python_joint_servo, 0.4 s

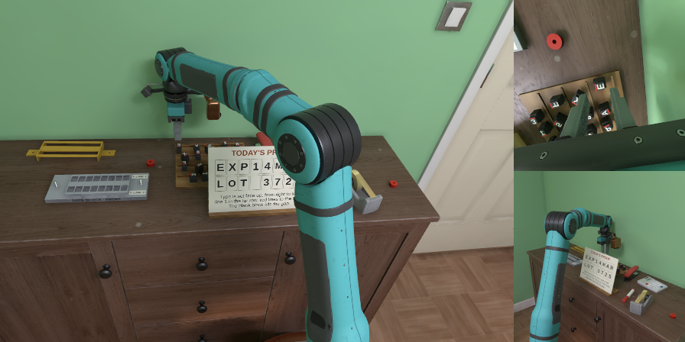R joints -34 18 86 0 77 118, 699 432 81, 0 0 -100, 99 11 0, 31. Camera -249 284 745, 76 -9 -64, -4 -99 9
arm.servo_j([-0.597, 0.309, 1.496, -0.004, 1.336, 2.059])
arm.gripper.move(0.031)

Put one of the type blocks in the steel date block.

arm.servo_j([-0.596, 0.312, 1.514, -0.004, 1.313, 2.064])
